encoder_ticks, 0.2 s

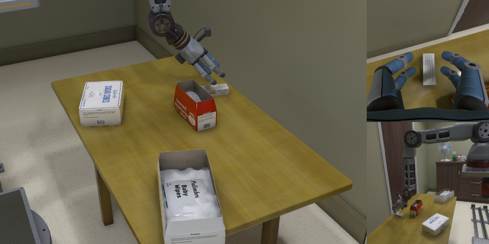R joints -11 87 90 28 -39 88, 849 45 627, 64 -18 -75, -27 -96 0, 57, tips 18 -37 146, 18 36 146, -18 37 146, -18 -36 146. Torso joints 526. Camera 153 -1203 1307, 36 77 -52, 90 -43 -2
1926,3038,3076,2363,1601,3050,57,18,-37,146,18,36,146,-18,37,146,-18,-36,146,526

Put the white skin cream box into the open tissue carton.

1930,3055,3049,2363,1609,3044,52,18,-34,146,18,33,146,-18,34,146,-18,-33,146,526
